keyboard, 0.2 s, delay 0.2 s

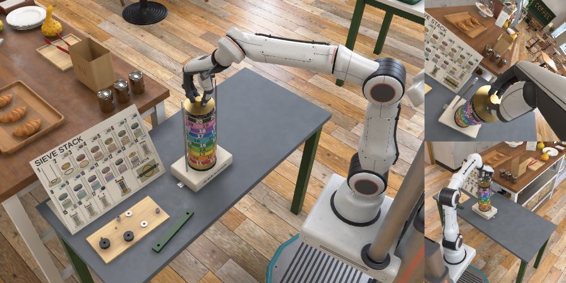R -47 937 1112, 0 100 -1, -72 1 69, 19, tips 22 47 176, 34 86 178, 8 88 178, -15 61 79, -31 59 72. Base. Camera 1303, 0 72 70, 100 0 0

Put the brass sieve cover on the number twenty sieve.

> x15
